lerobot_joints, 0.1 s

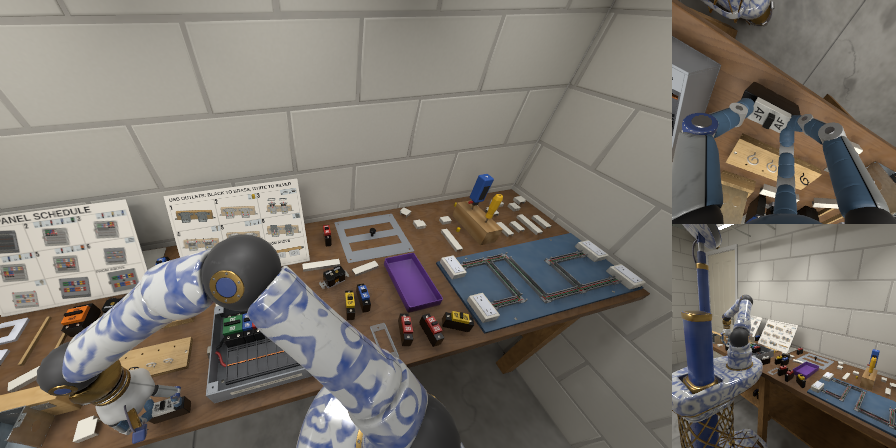R joints -40 49 41 88 -36 57 -1, 264 480 948, 0 -1 -100, -5 100 -1, 28, tips 0 -46 148, 7 8 146, -6 8 146. Torso joints 594. Base. Camera 21 131 1625, 72 -18 -67, -25 -97 0
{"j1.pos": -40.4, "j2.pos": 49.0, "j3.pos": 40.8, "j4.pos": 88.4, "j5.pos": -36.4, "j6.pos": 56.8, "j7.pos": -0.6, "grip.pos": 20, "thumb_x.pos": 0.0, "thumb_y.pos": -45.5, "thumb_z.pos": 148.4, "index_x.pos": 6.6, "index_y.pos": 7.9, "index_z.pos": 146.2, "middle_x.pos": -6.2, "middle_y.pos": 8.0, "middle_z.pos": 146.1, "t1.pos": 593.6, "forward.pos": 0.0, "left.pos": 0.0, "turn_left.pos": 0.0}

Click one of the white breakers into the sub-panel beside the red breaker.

{"j1.pos": -37.3, "j2.pos": 45.4, "j3.pos": 43.4, "j4.pos": 89.0, "j5.pos": -34.2, "j6.pos": 59.5, "j7.pos": -1.3, "grip.pos": 9, "thumb_x.pos": 0.0, "thumb_y.pos": -12.8, "thumb_z.pos": 138.7, "index_x.pos": -3.3, "index_y.pos": -12.8, "index_z.pos": 134.7, "middle_x.pos": 3.7, "middle_y.pos": -12.7, "middle_z.pos": 134.7, "t1.pos": 592.7, "forward.pos": 0.0, "left.pos": 0.0, "turn_left.pos": 0.0}
